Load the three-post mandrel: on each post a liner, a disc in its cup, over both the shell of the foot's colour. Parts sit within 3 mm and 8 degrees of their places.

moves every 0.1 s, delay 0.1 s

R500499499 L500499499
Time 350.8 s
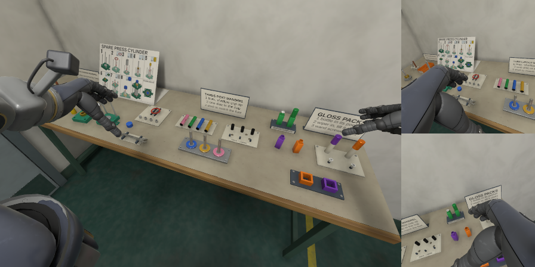C545 R594569330452566557578502563096t515488623i521606624m504606625r487607622l472604602e611603247 L447563332538586535535522409096t515512623i521394624m504394625r487393622l472396602e381579274 E517544

B501502499
B505509498
B510517496
B516526493
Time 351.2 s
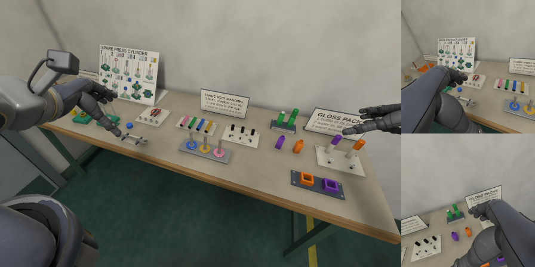C544 R594569330452566558578502563096t515488623i521606624m504606625r487607622l472604602e611603248 L447563333537586536535523409096t515512623i521394624m504394625r487393622l472396602e381579274 E517544

B520533491
B524540489
B528545488
B531550487
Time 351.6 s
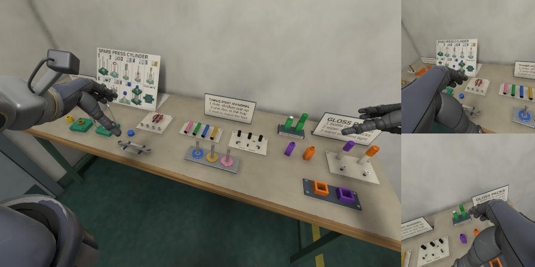C544 R594569330452566557578502563096t515488623i521606624m504606625r487607622l472604602e611603248 L447563333537586535535522409096t515512623i521394624m504394625r487393622l472396602e381579275 E517544

B532553486
B534555485
B535556484
B534556485
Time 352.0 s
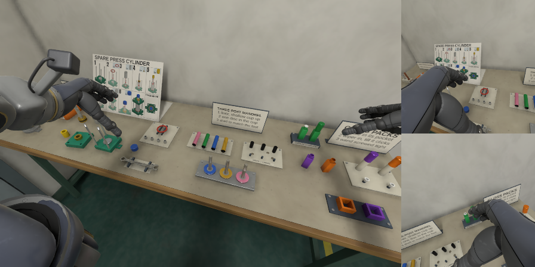C545 R594569330452566557578502563096t515488623i521606624m504606625r487607622l472604602e614603245 L447563332538586535535522409096t515512623i521394624m504394625r487393622l472396602e383579271 E517544

B533555485
B532552486
B529548487
B526543489
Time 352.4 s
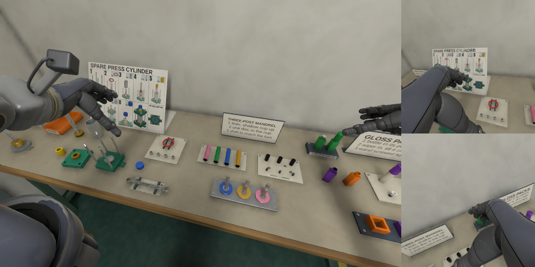C545 R594569330452567557578502563096t515488623i521606624m504606625r487607622l472604602e614603245 L447563332538586535535522409096t515512623i521394624m504394625r487393622l472396602e383579271 E517544

R502500497 B522537490
B518530492
B513522494
B508514496
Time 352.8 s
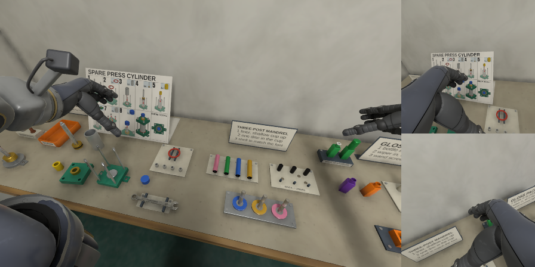C545 R594569329452567557578502563096t515488623i521606624m504606625r487607622l472604602e612603246 L447563332538586535535522409096t515512623i521394624m504394625r487393622l472396602e382578273 E517544

B504506498
hold
hold
hold
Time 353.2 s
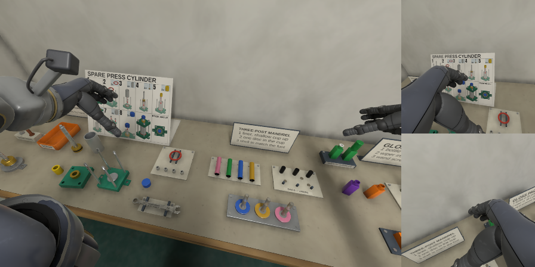C544 R594569330452566557578502563096t515488623i521606624m504606625r487607622l472604602e611603247 L447563332537586535534522409096t515512623i521394624m504394625r487393622l472396602e381578274 E517544

hold
hold
hold
hold
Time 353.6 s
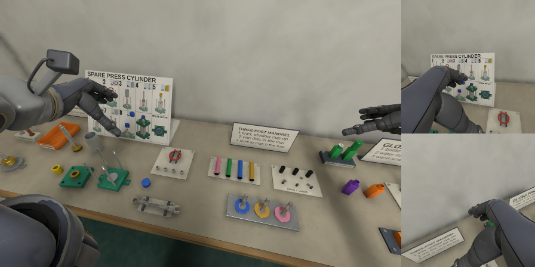C545 R594569330452566557578502563096t515488623i521606624m504606625r487607622l472604602e612603247 L447563332538586535535522409096t515512623i521394624m504394625r487393622l472396602e381579274 E517544

hold
R500498499 L500497499
R500491499e500492500 L500491499e500492501
R500483499e500483500 L500484499e500484500
R500478498e500478501 L500478498e500478501
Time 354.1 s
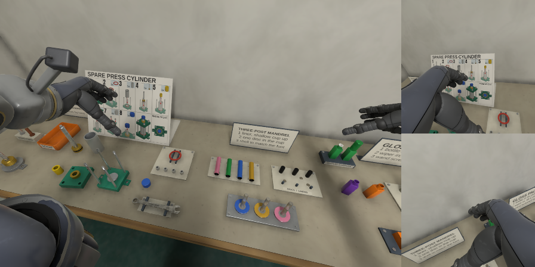C545 R594568330452566557578502563096t515488623i521606624m504606625r487607622l472604602e612601247 L447563332538586535535522409096t515512623i521394624m504394625r487393622l472396602e381577274 E517544

R500476498e501478502 L500476498e500477502
R500478499e500479501 L500478499e500478501
R500484499e498484498 L500484499e501484499
R500492499e498492498 Le501493498
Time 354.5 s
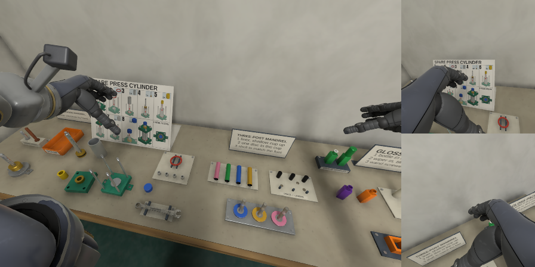C545 R594568330452566557578502563096t515488623i521606624m504606625r487607622l472604602e612602247 L447563332538586535535522409096t515512623i521394624m504394625r487393622l472396602e381578274 E517544

hold
L500499499
L500498499
hold
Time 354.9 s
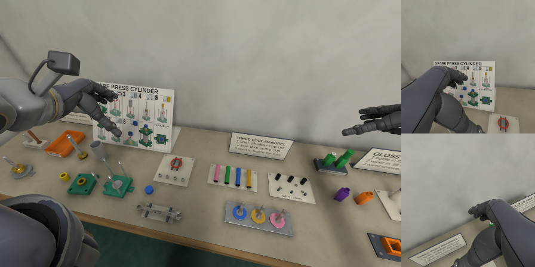C545 R594569330452566557578502563096t515488623i521606624m504606625r487607622l472604602e611603247 L447563332538586535535522409096t515512623i521394624m504394625r487393622l472396602e381579274 E517544

E499501
E483508
E455521
E423536
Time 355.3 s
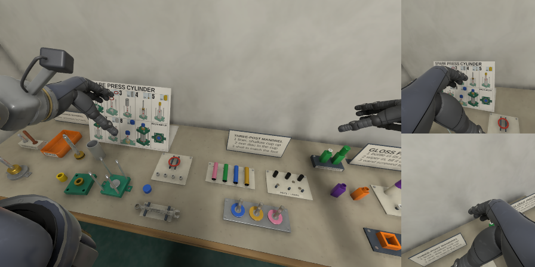C546 R587568337448566554573502568096t515488623i521606624m504606625r487607622l472604602e610602255 L440562329535586538541522412096t515512623i521394624m504394625r487393622l472396602e378578266 E513546

E403546
E401547
E420538
E451523
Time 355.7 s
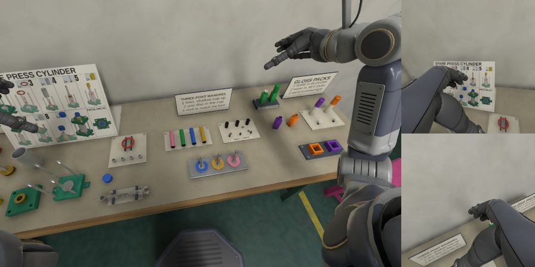C557 R537564365431566529540502592096t515488623i521606624m504606625r487607622l472604602e590598300 L405559300517586549573522435096t515512623i521394624m504394625r487393622l472396602e373574217 E490557

hold
hold
hold
hold
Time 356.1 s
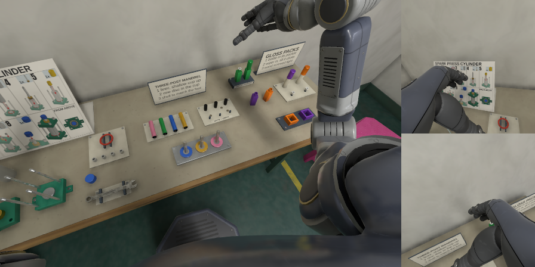C560 R526563369429566523532502595096t515488623i521606624m504606625r487607622l472604602e584598308 L400558292513586550578522441096t515512623i521394624m504394625r487393622l472396602e375573208 E486559

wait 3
Ri499500500m500490500r500497501
Ri497500500m500466493r500476499l501488505
Ri495500500m501445471r501442481l504457504
Ri495500500m502449457r502439455l507437481
Rm502471460r503460449l506448456
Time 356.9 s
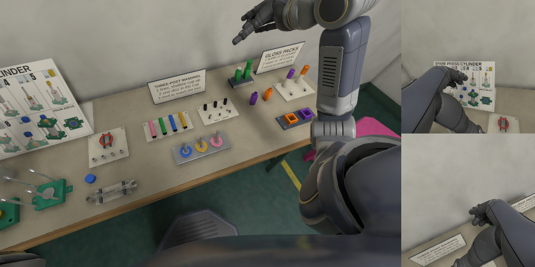C560 R526563369429566523532502595076t515488623i517605624m505553600r488552605l476563606e584598308 L400558292513586550578522441096t515512623i521394624m504394625r487393622l472396602e375573208 E486559

Rm501491478l503475456
Rm501498492l501497474
Rm500500495l500501491
R500501499501499499500t500505501i500490501m500500496r500500496l500501496
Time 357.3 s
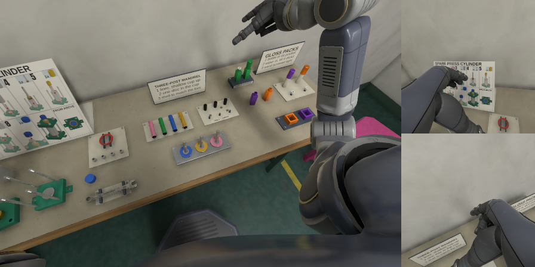C560 R526563369429566523532502595072t515488623i515605624m506544577r490540570l479538562e584598308 L400558292513586550578522441096t515512623i521394624m504394625r487393622l472396602e375573208 E486559

R501505499502496496500t500512502i500483502
R502510500504492492500t500512501i500484501
R502513501505490489500t500513500i500487500
R502515500506489488500t500510500i500488500
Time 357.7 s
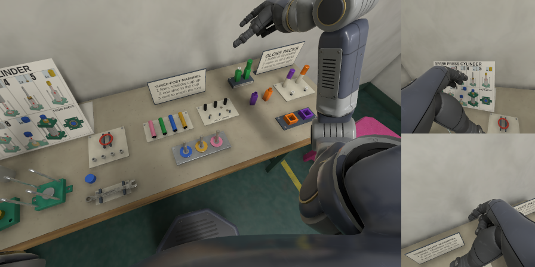C560 R526567369433572520524495597052t515499625i515589625m506544575r490540566l478539559e585599306 L400558292513586550578522441096t515512623i521394624m504394625r487393622l472396602e375573208 E486559

R501516500506488487500t500511500i500488500
R502515500506488487500t500512500i500488500
R502515500506488487500t500511500i500488500
R501516500506488487500t500510500i500495500
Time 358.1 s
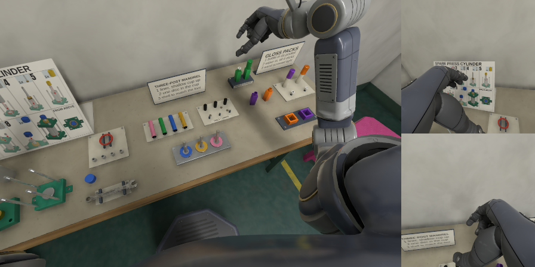C560 R527574369445582516504484599031t515513625i515574625m506544575r490540566l478539559e587601303 L400558292513586550578522441096t515512623i521394624m504394625r487393622l472396602e375573208 E486559

R501516500506488488500t500509500i500495500
R502515500506488488500t500502500i500499500e505502493
R501515500507488487500t500506499i501489498m500500499r500500499l501500499e506501493
R501516499507488487500t500503500i500499500m500500499r500501500l501500500
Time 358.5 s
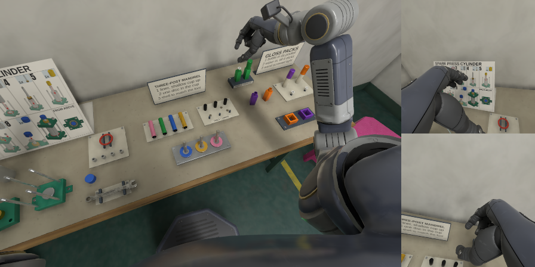C560 R528582370459590515481476595020t515521625i515569625m506544574r490540566l478539559e588603300 L400558292513586550578522441096t515512623i521394624m504394625r487393622l472396602e375573208 E486559

R502516499506488488500t500509498i500493498r500500499
R501516500506488487500t501519495i502485495m500500497r500500498l500501498
R501516500506488487500t500503500i500498500m500500501r499500500l500500501
R501516499506488487500t501507499i501495499m500500499r500501498l500500499
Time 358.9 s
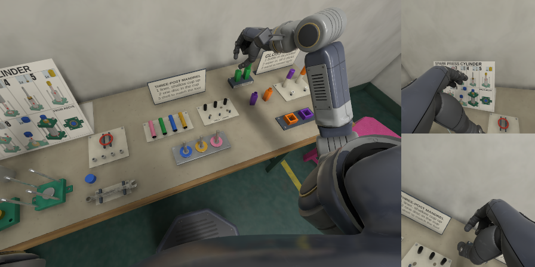C560 R529590370475595518459473587001t516534622i517556622m506544572r490540565l479539558e589604297 L400558292513586550578522441096t515512623i521394624m504394625r487393622l472396602e375574208 E486559

R501516499506488488500t499490503i498513504m500500502r500500501l500500502
R501517499506488488500r500500501l500500501
R502517499506488487500
R502516499506488487500i499503500
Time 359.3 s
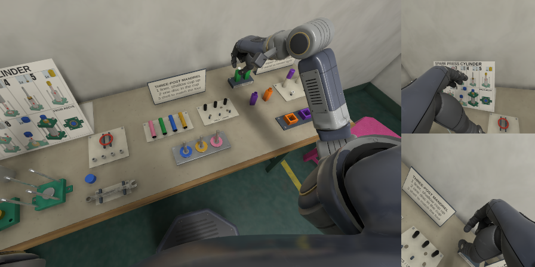C560 R530598370490597523438476575012t515528624i515566626m506544574r490540566l479539560e590605295 L400558292513586550578522441096t515512623i521394624m504394625r487393622l472396602e375573208 E486559

R501516499506488487500
R501517499506488487500
R502517499506488488500e505500495
R502517499506488488500
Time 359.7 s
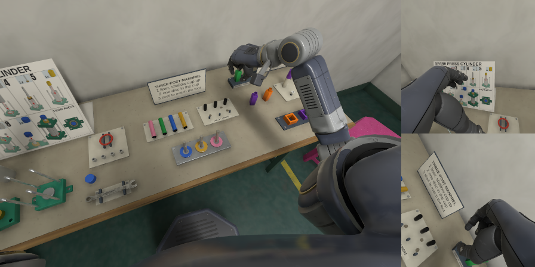C560 R531606371506594533420485558015t515526624i515567625m506544574r490540566l479539560e591606293 L400558292513586550578522441096t515512623i521394624m504394625r487393622l472396602e375573208 E486559

R501517499506488488500
R501517498506488488500
R502515498506489488500
R502512499505491490500
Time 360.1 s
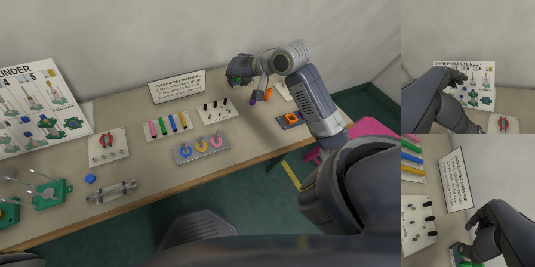C560 R532614371516588544409497541015t515526624i515567625m506544574r490540566l479539560e592606291 L400558292513586550578522441096t515512623i521394624m504394625r487393622l472396602e375573208 E486559

R501507499503495495500
hold
hold
hold
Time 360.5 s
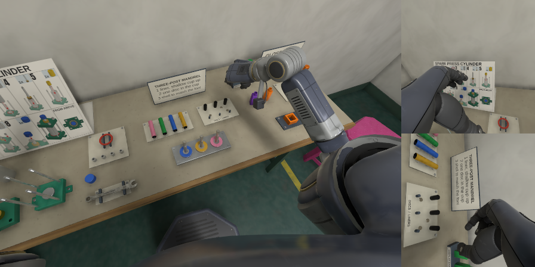C560 R532615371518587547407500537015t515526624i515567625m506544574r490540566l479539560e593607290 L400558292513586550578522441096t515512623i521394624m504394625r487393622l472396602e375573208 E486559

hold
hold
R501499498
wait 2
R500500500500499500500
R500505502501494500500
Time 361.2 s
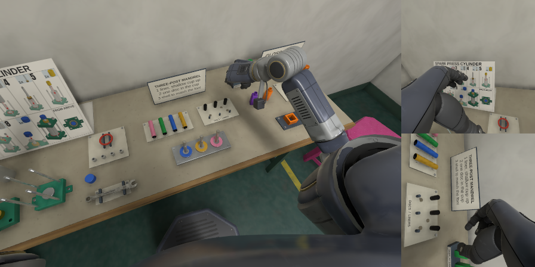C560 R532615371518587547407500537015t515526624i515567625m506544574r490540566l479539560e593607290 L400558292513586550578522441096t515512623i521394624m504394625r487393622l472396602e375573208 E486559

R500512504502489500500
R499517505502485500500
R499519507502482500500
R500519507502481500500
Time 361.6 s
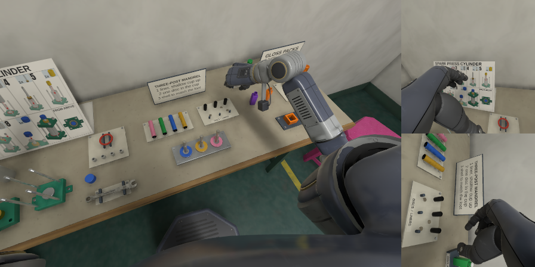C560 R531621373509585551402499519015t515526624i515567625m506544574r490540566l479539560e593608288 L400558292513586550578522441096t515512623i521394624m504394625r487393622l472396602e375573208 E486559

R499519507503482501500
R499519507503482501500
R499520507503481500500
R499519508503481500500e497494512
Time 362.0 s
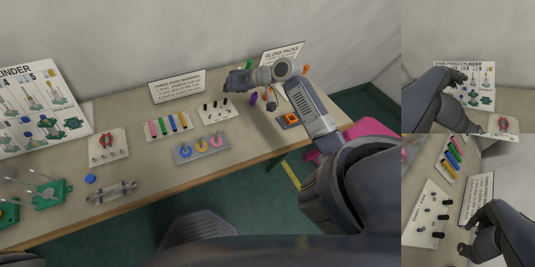C560 R530630377493583555400498490015t515526624i515567625m506544574r490540566l479539560e591608290 L400558292513586550578522441096t515512623i521394624m504394625r487393622l472396602e375573208 E486559

R499519508503481500500
R499519508503481500500
R499518508503482500500
R499515506502485500500
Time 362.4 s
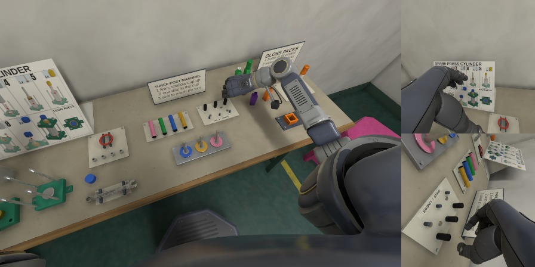C560 R529639381477581554407499462015t515526624i515567625m506544574r490540566l479539560e588606296 L400558292513586550578522441096t515512623i521394624m504394625r487393622l472396602e375573208 E486559

R500511504502489500500
R500506502501494500500
hold
hold
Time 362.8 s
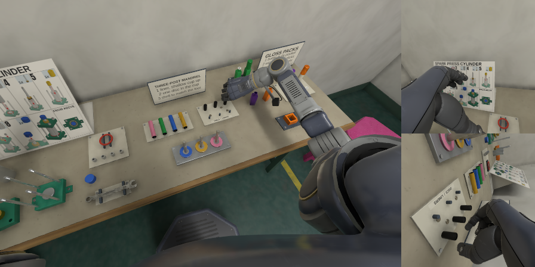C560 R528643383469580552414500450015t515526624i515567625m506544574r490540566l479539560e586604300 L400558292513586550578522441096t515512623i521394624m504394625r487393622l472396602e375573208 E486559

hold
R500507501
R499515503t500506500i500496500
R499516502501500500500i500495500
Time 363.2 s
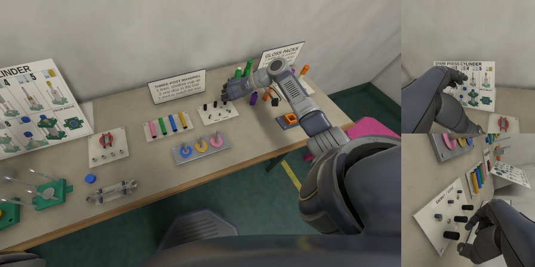C560 R528647384470580551414500450014t515526625i515567625m506544574r490540566l479539560e585605301 L400558292513586550578522441096t515512623i521394624m504394625r487393622l472396602e375573208 E486559

R499513501t500506500i500495500
R500508500t500505500i500495500
R500503499t500505500i501495500
R501501499t500505500i501495500
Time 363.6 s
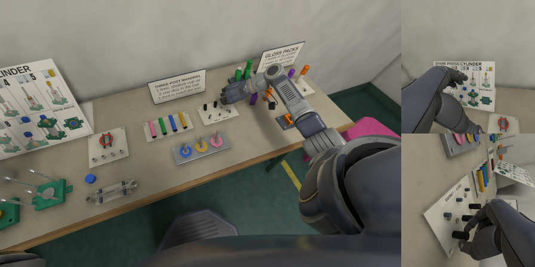C560 R528651384470580552414500450004t514533625i515561626m506544574r490540566l479539560e584606300 L400558292513586550578522441096t515512623i521394624m504394625r487393622l472396602e375573208 E486559

Rt501503499i501497499
Rt502507497i501493497m500500498r500500498l500500498
R500500499m500500497r500500497l501500497
R500498499t502509498i501491498
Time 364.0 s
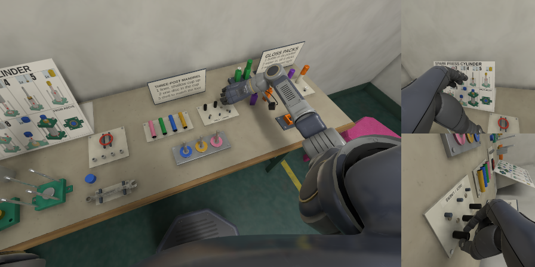C560 R528651384470580552414500450003t515534624i516560625m506544573r490540564l478539558e584606300 L400558292513586550578522441096t515512623i521394624m504394625r487393622l472396602e375573208 E486559

R500489497i501492498m500500497r500500497l501501497e505495501
R499478494m500500497r500500497e509494499
R496473481t501508498m500500497l500500498
R493472468m500500497r500500497l500500498
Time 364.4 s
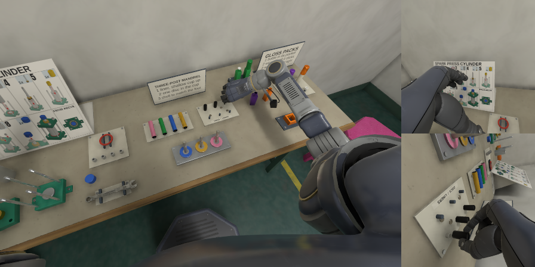C560 R527643380470580552414500450003t515534625i516560626m506544569r490540561l479540555e587605298 L400558292513586550578522441096t515512623i521394624m504394625r487393622l472396602e375573208 E486559

R491472462499500501500
R491474460m500500497r500501498l500501498
R490476459e509507477
R490478458e508506478
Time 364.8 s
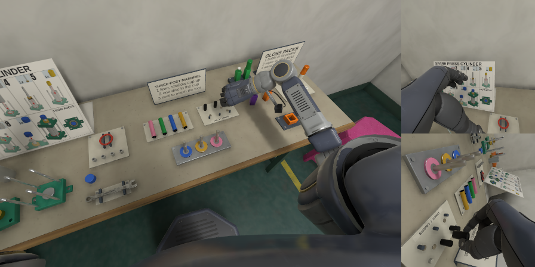C560 R522630361470580552413500450003t515534625i516560626m507544566r490541559l478541553e592609287 L400558292513586550578522441096t515512623i521394624m504394625r487393622l472396602e375573208 E486559

R490480457499499501500m500501498r500501499l500501499e504508477
R489484456e500511475
R489489455e498513473
R490494456499500501500e495514471
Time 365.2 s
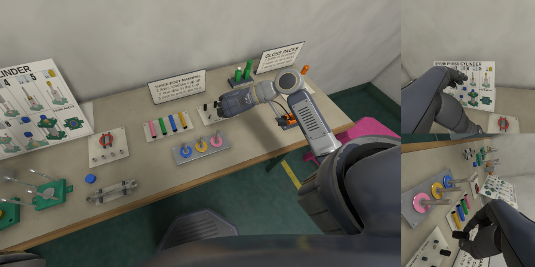C560 R518625343469580551414499450004t515534625i516560626m507545564r490542558l478541552e592614275 L400558292513586550578522441096t515512623i521394624m504394625r487393622l472396602e375573208 E486559

R492502464e492513472
R495508475e491511476
R497506487e494506487
R499502496e499502497
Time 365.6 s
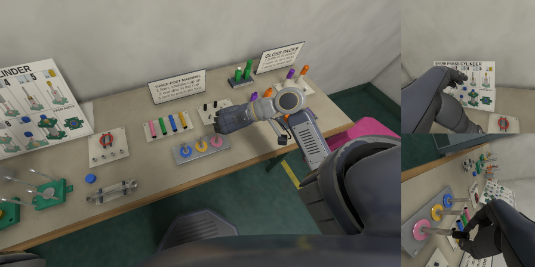C560 R515627332468580551414497450004t515534625i516560626m507545564r490542558l478541552e588619265 L400558293513586550578522441096t515512623i521394624m504394625r487393622l472396602e375574208 E486559

hold
hold
R501500499502500498500
R500502499504500496500
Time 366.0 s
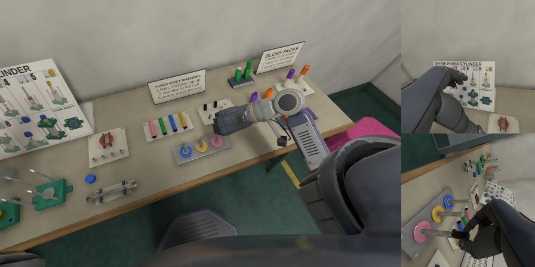C560 R515627332469580552414499450004t515534625i516560626m507545564r490542558l478541552e589619265 L400558292513586550578522441096t515512623i521394624m504394625r487393622l472396602e375573208 E486559

R500504500
R500506500
R501510499
R501512499
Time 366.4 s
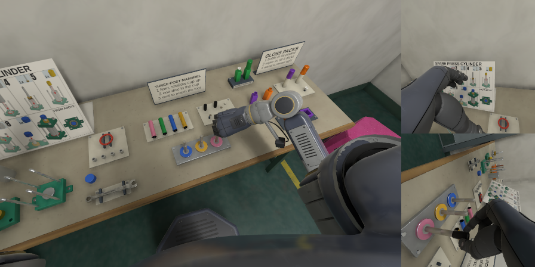C560 R515630332471579553414502450004t515534625i516560626m507545564r490542558l478541552e588620264 L400558292513586550578522441096t515512623i521394624m504394625r487393622l472396602e375573208 E486559

R501511499
R501509499t501507498i501494498
R500506499t500502499i500498499
R500504499t500499500i500501500
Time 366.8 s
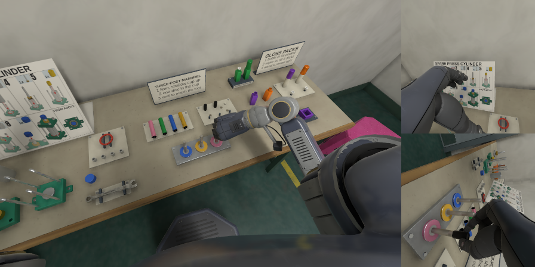C560 R515634332471579553414502450005t515533625i516560625m507545564r490542558l478541552e586621261 L400558292513586550578522441096t515512623i521394624m504394625r487393622l472396602e375573208 E486559

Rt500498500i500502500
Rt500497500i499504500
Rt500496500i499504500
Rt500494500i499506500m500501503r500500503l500499502
